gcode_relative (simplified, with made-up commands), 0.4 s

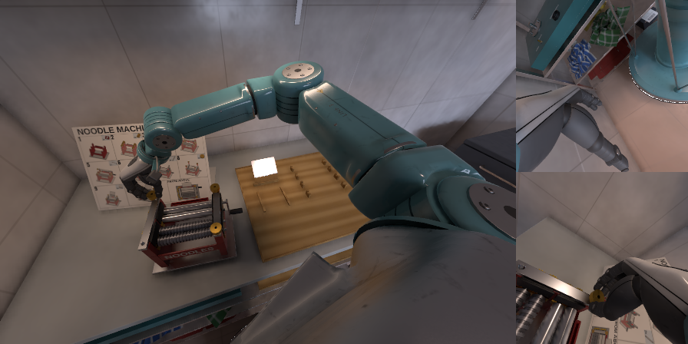R 552 -28 979, 0 0 -100, 70 71 0, 20, tips 15 28 124, 24 63 125, 6 63 126. L 25 336 610, -38 27 -89, -88 21 43, 96, tips 15 12 123, 21 -106 124, 4 -106 125. Base. Head -41 45. Camera 133 -54 1356, 54 -47 -70, -66 -75 0

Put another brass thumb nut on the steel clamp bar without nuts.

T1 G91 G1 X0.0 Y0.2 Z-3.8 A0.0 B0.0 C0.0 S5.2
